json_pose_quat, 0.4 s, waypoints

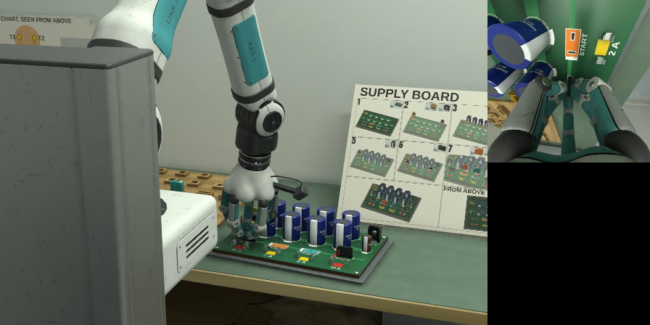R 527 -9 34, 13 17 -98, -57 82 7, 6, tips 0 -12 143, 12 -1 142, 5 7 145, -8 10 144, -6 -4 146. Base. Camera -782 -509 607, 89 34 -30, 35 -94 -1
{"arm": {"position": [0.527, -0.009, 0.034], "rotation": [0.088, -0.295, 0.949, 0.064], "gripper": 0.006, "thumb": [0.000, -0.012, 0.143], "index": [0.012, -0.001, 0.142], "middle": [0.005, 0.007, 0.145], "ring": [-0.008, 0.010, 0.144], "little": [-0.006, -0.004, 0.146]}, "base": [0.000, 0.000, 0.000]}

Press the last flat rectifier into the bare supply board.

{"arm": {"position": [0.528, -0.009, 0.036], "rotation": [0.085, -0.294, 0.950, 0.064], "thumb": [0.000, 0.002, 0.134], "index": [-0.009, 0.002, 0.128], "middle": [-0.011, -0.016, 0.125], "ring": [0.007, -0.010, 0.127], "little": [0.021, 0.006, 0.123]}}
